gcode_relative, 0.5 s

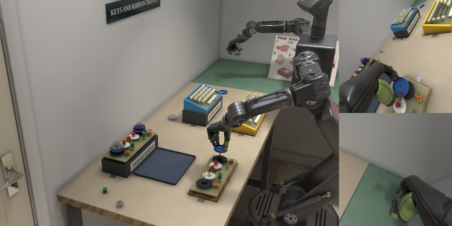R 522 -457 1000, 0 0 -100, 94 -33 1, 9, tips 17 30 106, 18 65 108, 6 43 74, -10 40 66, -22 39 59. L 304 590 922, 1 -2 -100, -82 58 -2, 36, tips 14 -20 124, 24 -71 125, 6 -73 125, -10 -43 55, -22 -42 51. Base. Camera -46 1935 1687, 36 -84 -41, -92 -39 0

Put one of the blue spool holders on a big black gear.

T1 G91 G1 X0.2 Y0.0 Z-0.1 A0.0 B0.0 C0.0 S9.2
T2 G91 G1 X2.2 Y0.9 Z-7.4 A-0.5 B2.1 C0.0 S21.4
